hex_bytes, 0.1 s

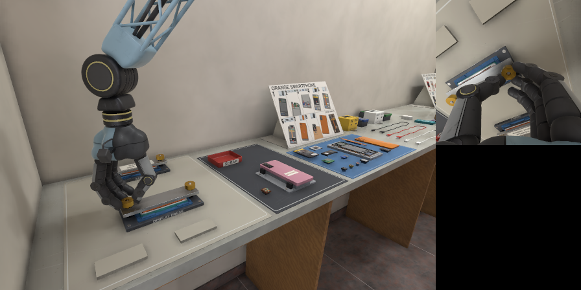R -218 298 492, -1 100 0, -100 -1 1, 9, tips 0 -17 175, 30 16 176, 0 15 177, -30 10 175. Base. Camera 358, 0 33 94, 100 1 0

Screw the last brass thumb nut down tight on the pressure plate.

8067DC7FD805803A44FFF800800800800800800800800800800800800800800800
